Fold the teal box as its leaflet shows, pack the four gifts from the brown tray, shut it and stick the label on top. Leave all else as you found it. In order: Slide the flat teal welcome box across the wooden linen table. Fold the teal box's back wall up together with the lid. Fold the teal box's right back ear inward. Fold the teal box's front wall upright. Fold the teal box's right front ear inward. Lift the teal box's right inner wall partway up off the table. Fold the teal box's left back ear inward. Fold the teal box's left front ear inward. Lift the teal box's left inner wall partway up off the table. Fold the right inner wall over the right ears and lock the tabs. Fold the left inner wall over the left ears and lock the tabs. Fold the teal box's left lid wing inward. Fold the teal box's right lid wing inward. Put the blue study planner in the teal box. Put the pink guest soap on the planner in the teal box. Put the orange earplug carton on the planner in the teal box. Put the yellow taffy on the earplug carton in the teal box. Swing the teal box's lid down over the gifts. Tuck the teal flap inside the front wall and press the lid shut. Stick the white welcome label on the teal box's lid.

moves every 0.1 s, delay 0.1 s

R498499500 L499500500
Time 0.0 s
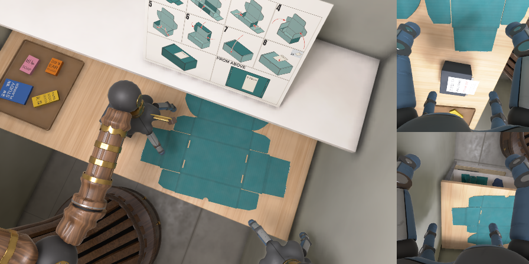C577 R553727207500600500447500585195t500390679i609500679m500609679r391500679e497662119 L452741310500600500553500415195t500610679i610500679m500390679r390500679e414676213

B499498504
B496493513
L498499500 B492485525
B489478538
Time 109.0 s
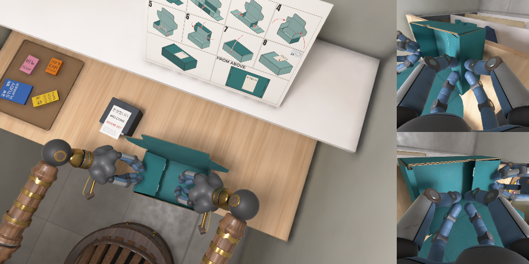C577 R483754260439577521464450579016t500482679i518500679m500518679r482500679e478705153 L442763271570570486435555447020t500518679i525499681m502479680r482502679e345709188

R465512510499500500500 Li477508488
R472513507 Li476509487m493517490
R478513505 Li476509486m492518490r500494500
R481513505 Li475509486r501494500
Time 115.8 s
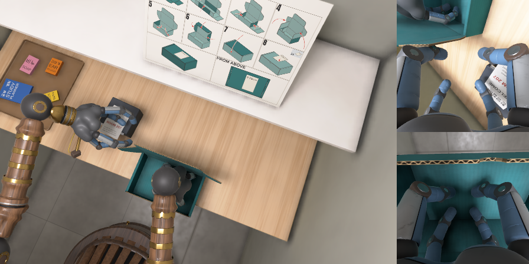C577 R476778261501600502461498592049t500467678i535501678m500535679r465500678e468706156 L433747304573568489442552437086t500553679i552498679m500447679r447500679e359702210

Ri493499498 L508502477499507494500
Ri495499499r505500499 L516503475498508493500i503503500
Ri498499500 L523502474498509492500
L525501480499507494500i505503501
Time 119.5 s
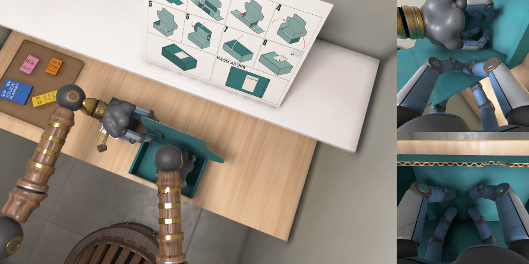C577 R477778277501600501459500591042t500469677i530500677m500530677r469500677e479700172 L459743303579556475442556441011t500512675i513502675m500481673r482499676e370695222

L498499499t500497498i495499497m500504498r506501497
L496499499t500501500i501500500m500499500r499500500
R498509498 L493499500m500499500r499500500
L489500502t500501500i502500500m500498500r498500500
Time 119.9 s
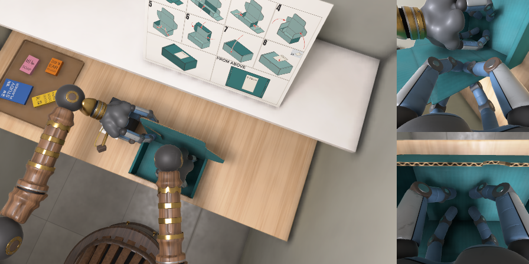C577 R477778277501600501459499591042t500469677i531500677m500530677r469500678e479700172 L458743303579556475442556441014t500513676i514502676m500480674r481498677e370695221

L484500504t500502500i502500500m500498500r498501500
Rr499500500 L479500506t500507500i506499500m500494500r495501500
L476500507t500517502i516498501m501483503r486502501
L474500507t500517502i520497502m501482504r483502501
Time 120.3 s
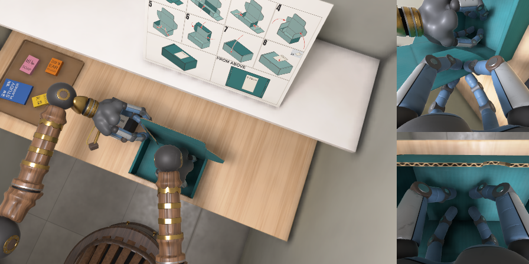C577 R477778277502600501459499591042t500469677i531500677m500531677r469500678e479700172 L450743305579556475442556441024t500518676i519503676m500475674r477498677e368696221

Rm500501500 L470500509t500512502i520496502m500487504r490501502
R498508498t500499501i501500501r501500500 L467500508501500501500t500506501i508498502m500495502r497501501
R496502498i500500501m500500501 L470500498504500503500i500500501m500500501
R494492497t500500501m500499500r502500500 L476500484507501506500m500502500
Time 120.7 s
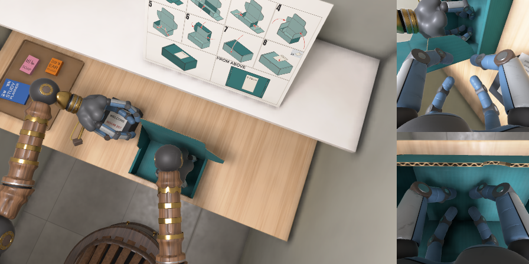C577 R477778277501600501459500591042t500469677i530500677m500531677r469500677e479700172 L437743308579557477442556441054t500534678i538499678m500460678r464500679e364696223

R494475494503501500500 L482499469510502509500m500504500
R497459492504501499500t500497501i504500501m500504501r496500501 L484499459513502511500m500504500
R500454491504501499500 L485500454514502511500i499500500m500504500
R502462493503500499500t500497501i504500501 L488500462512502509500
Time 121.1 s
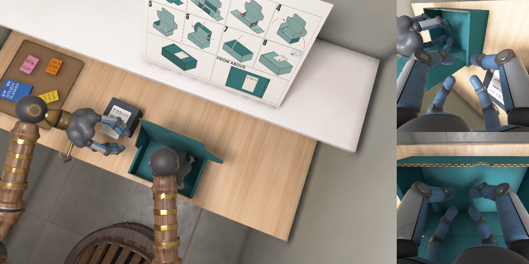C577 R476766275502600505460496591045t500467678i532500678m500532678r469500678e476702167 L429744295569571486432556452051t500534678i535500679m500464679r465500678e356704207

R502481497m500502501r498500501 L494501481506501505500
hold
hold
hold
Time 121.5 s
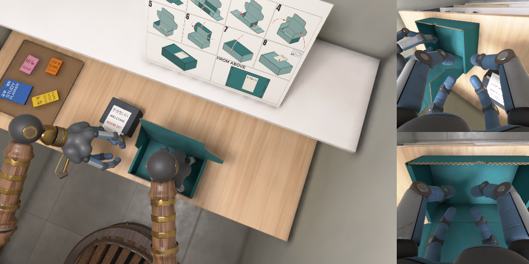C577 R476759274503600507459495591050t500466679i535500678m500535679r465500679e476703165 L426744287564577492428555457049t500535678i535500679m500465678r465500678e349707196

hold
hold
R500494498501500500500 L498499494502500501500
R502490497502500501500 L497500489503501502500
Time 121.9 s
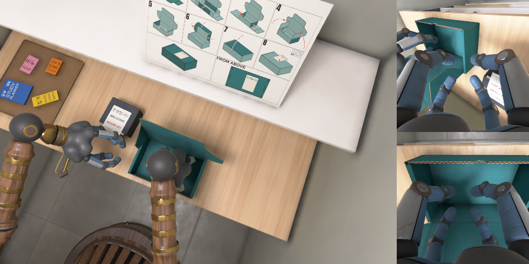C577 R476758274503600507459495591050t500466679i535500678m500535679r465500679e476703165 L426744288564577491428555457049t500535678i535500679m500465678r465500678e349707196

R509485489504500504500 L497501477507501506500
R518482480507499508500 L499502466511500511500
R526482473508499512500 L512502463512499513500
R532485471509500515500 L529503467511498514500
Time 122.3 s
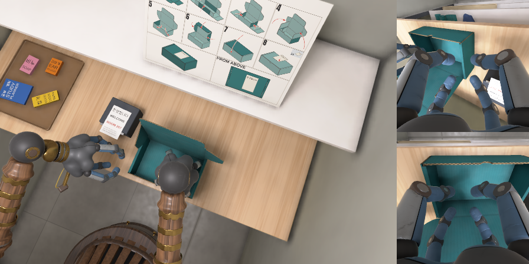C577 R482752269494599515460484590050t500466679i535500678m500535679r465500679e473705159 L426745277554584501421550464049t500535678i535500679m500466678r465500678e344709187

R536490475508502516500 L542505473509497515500
R539495480506504516500 L550507477508496515500
R540498483505506516500 L552507479508495514500
R540498484504507516500 L549505479508496514500
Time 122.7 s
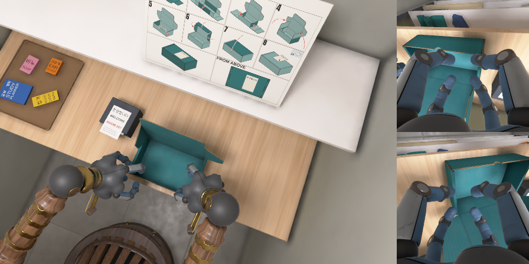C577 R495748260474593525467467589050t500466679i535500678m500535679r465500679e470707150 L441748267536592513414538466049t500535678i535500679m500466678r465500678e347709185

R539498483504507516500 L537503482507497511500
R538498483505507515500 L523501487505498507500
R538498484505507515500 L509501493
R536498485504506515500
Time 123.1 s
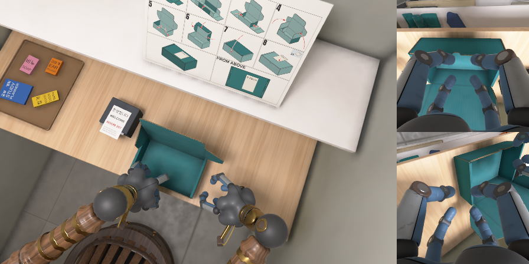C577 R514747253454581536489454588050t500466679i535500678m500535679r465500679e478706149 L459750261519595524410527465049t500535678i535500679m500466678r465500678e359707189

R529498488503505512500 L498500500
R520499491502504508500
R510499495501502504500
hold
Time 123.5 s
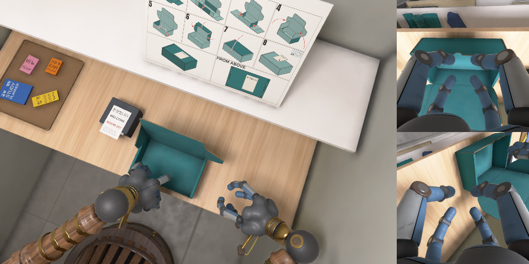C577 R525746249444571543502450587050t500466679i535500678m500535679r465500679e486703149 L459750261519595524410527465049t500535678i535500679m500466678r465500678e359707189

hold
hold
hold
R501499505t500497500i503500500m500503500r497500500 L502502508498499502500
